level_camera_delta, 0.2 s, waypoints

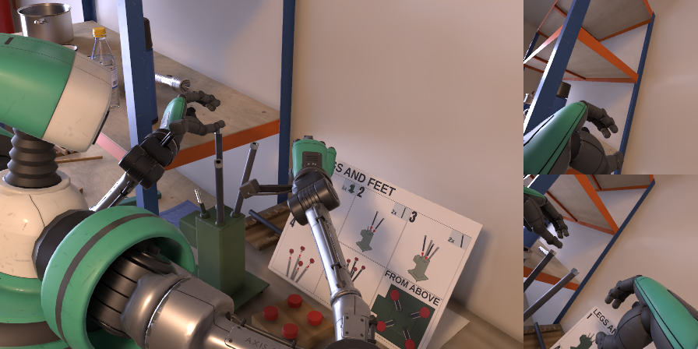R 79 552 1020, 0 70 71, 8 -71 70, 44, tips 15 17 124, 24 76 125, 6 76 125, -10 40 67, -21 39 60. L -86 489 1138, 75 27 61, 36 60 -71, 28, tips 15 -25 124, 24 -69 126, 6 -69 125, -10 -40 67, -21 -39 60. Base. Camera 897, 1 48 88, 100 -1 0

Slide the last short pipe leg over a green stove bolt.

R500500500500500500501t500500500i500500500m500500500r500501500l501500500 L521483548497502520499t500500500i500501500m500501500r500500500l500500500 B500500500
